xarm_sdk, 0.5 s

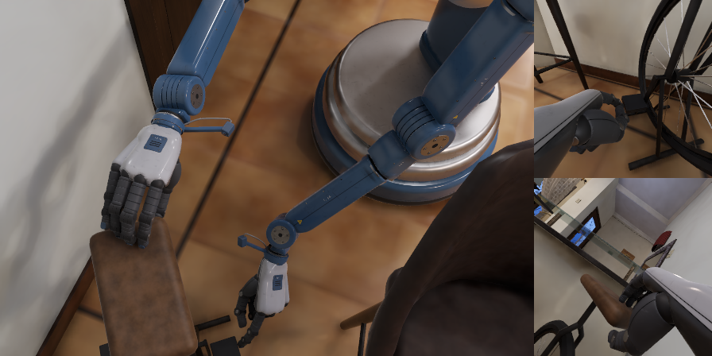R 915 310 698, 48 57 -67, 42 52 74, 65, tips 21 23 176, 29 108 178, 6 110 178, -18 106 173, -39 128 155. L 780 401 165, 60 -9 -80, -10 -99 4, 0, tips 46 -111 134, 40 -156 172, 8 -57 91, -14 -53 84, -31 -53 77. Camera 890 751 1708, -20 -40 -89, -91 41 2
right.set_servo_cartesian([914.7, 309.9, 698.1, 131.9, 0.3, 140.6])
right.set_gripper_position(406)
right.move_thumb(21.0, 23.0, 176.4)
right.move_index(29.4, 108.3, 177.7)
right.move_middle(5.7, 110.4, 177.7)
right.move_ring(-17.5, 105.5, 172.6)
right.move_little(-38.9, 127.5, 154.8)
left.set_servo_cartesian([779.5, 401.1, 165.5, 177.4, -37.0, -4.4])
left.set_gripper_position(0)
left.move_thumb(46.3, -111.1, 134.0)
left.move_index(40.2, -156.0, 171.8)
left.move_middle(7.7, -56.9, 90.6)
left.move_ring(-14.2, -53.0, 84.0)
left.move_little(-31.1, -53.0, 77.4)

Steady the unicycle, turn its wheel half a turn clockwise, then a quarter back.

right.set_servo_cartesian([915.7, 310.3, 697.8, 132.8, 0.1, 140.5])
right.set_gripper_position(314)
right.move_thumb(25.0, 40.0, 174.4)
right.move_index(29.9, 100.6, 176.9)
right.move_middle(5.9, 104.5, 176.7)
right.move_ring(-17.5, 105.9, 172.5)
right.move_little(-38.7, 128.0, 154.3)
left.set_servo_cartesian([782.4, 399.3, 165.2, 177.0, -36.9, -5.2])
left.move_thumb(46.3, -111.0, 134.0)
left.move_index(42.8, -154.3, 172.7)
left.move_middle(7.7, -56.6, 90.4)
left.move_ring(-14.3, -53.1, 83.7)
left.move_little(-30.9, -53.1, 77.4)
